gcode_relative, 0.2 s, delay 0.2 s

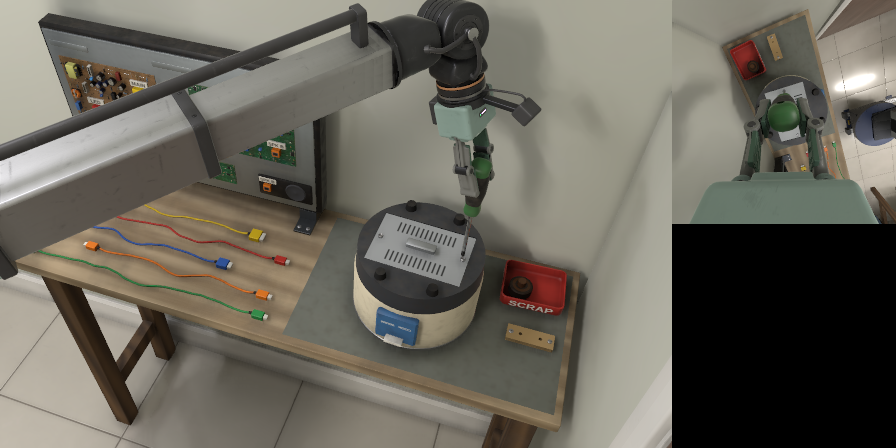R 712 -638 323, -9 -31 -95, -96 27 1, 32. Base. Camera -15 -709 986, 63 25 -73, 37 -93 0

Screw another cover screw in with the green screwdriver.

G91 G1 X-1.6 Y-0.8 Z-0.4 A-0.2 B-0.1 C23.6 S0.0
